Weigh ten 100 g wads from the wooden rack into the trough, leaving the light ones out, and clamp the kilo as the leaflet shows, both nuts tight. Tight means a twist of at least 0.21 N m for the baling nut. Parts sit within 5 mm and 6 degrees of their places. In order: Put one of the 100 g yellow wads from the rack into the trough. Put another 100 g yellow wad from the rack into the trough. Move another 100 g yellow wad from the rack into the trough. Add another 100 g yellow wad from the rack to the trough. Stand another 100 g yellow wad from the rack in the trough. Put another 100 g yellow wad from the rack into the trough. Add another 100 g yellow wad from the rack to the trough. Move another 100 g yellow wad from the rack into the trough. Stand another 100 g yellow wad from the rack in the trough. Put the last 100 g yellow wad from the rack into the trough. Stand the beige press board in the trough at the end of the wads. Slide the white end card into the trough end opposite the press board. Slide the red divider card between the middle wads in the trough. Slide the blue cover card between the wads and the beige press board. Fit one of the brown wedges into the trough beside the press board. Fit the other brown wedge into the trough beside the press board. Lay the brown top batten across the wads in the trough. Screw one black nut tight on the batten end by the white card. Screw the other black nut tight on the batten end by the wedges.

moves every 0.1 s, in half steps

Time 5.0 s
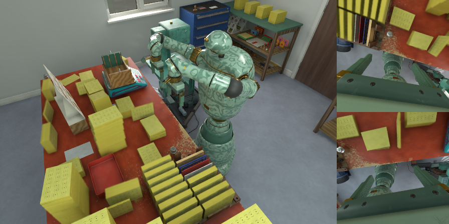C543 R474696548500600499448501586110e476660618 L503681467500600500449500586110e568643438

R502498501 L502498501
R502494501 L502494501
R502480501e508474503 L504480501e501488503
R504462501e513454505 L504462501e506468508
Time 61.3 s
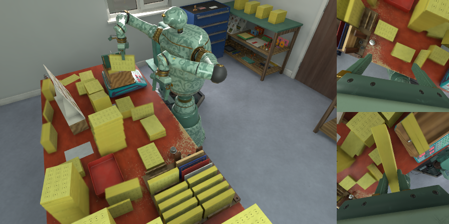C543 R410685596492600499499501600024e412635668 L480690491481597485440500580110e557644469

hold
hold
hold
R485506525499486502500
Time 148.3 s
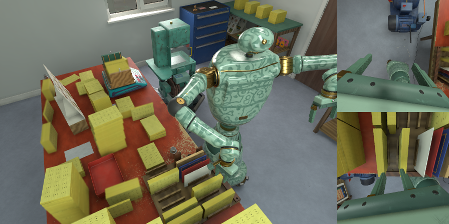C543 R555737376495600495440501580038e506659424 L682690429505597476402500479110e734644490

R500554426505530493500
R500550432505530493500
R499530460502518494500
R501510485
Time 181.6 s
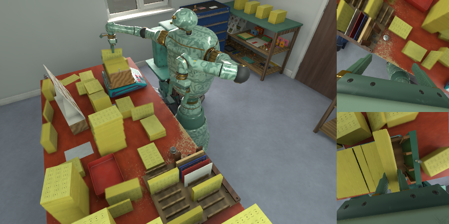C543 R365716685487599495460499592024e443677693 L506690481482597484431500573110e584644468

R504560501
R513534505e517522506
R519514507501500498500e513518505
R508510501504500489500
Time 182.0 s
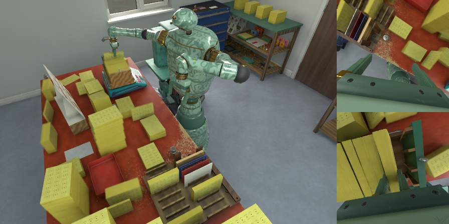C543 R368723686488599496460499592024e446681695 L506690481482597484431500573110e584644468

R491512495509500480500
R485518495509500480500
R489522496506500483500
R495526496493500485500
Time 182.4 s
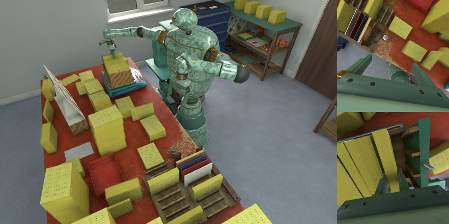C543 R365728685502600500460501592024e437673690 L506691481482597484431500573110e584644468

R497528497482500485500
R498524499486500491500
R500518500494500498500
R503510499
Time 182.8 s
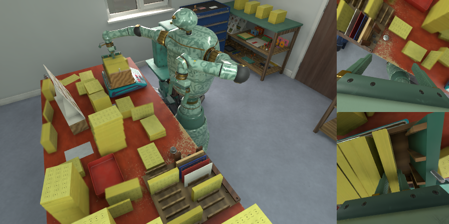C543 R365733684508599491460511591024e432669686 L506691481482597484431500573110e584644468

R502504501500500500509
R500500500
hold
hold
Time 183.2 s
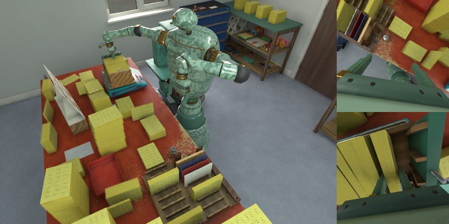C543 R365733684508599491460511591033e432669685 L506690481482597484431500573110e584644468

R500494500
R499468502e501494504
R500440500e506492508
R513426481507500505500e526506524
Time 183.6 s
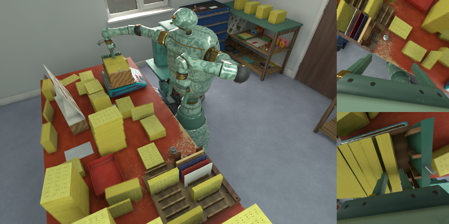C543 R364727684507599491460511591033e433668686 L506690481482597484431500573110e584644468

R527424459513500511500
R537436441514502515500
R546458427509504511500
R550478416504506508500
